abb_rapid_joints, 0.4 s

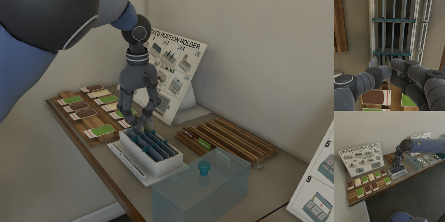R joints 141 27 -119 107 -70 41 -14, 692 -91 92, 3 7 -100, -100 -3 -3, 0, tips 0 -10 175, 15 11 177, -15 12 177. Torso joints 279. Base. Camera 343 -853 518, 45 78 -44, 86 -50 -1
MoveAbsJ [141.1,27.3,-118.8,107.1,-69.7,40.9,-14.4], vmax, fine, tool0;
g_MoveTo 0.0;
Set_thumb [0.0,-10.2,175.2];
Set_index [15.2,11.1,176.9];
Set_middle [-15.2,11.8,177.0];
Set_torso [278.8];
Set_base [0.0,0.0,0.0];

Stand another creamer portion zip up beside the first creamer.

MoveAbsJ [143.6,27.5,-116.8,113.9,-68.2,29.0,-9.1], vmax, fine, tool0;
g_MoveTo 4.5;
Set_thumb [0.0,-13.7,175.4];
Set_index [15.2,14.2,176.9];
Set_middle [-15.2,14.9,177.0];
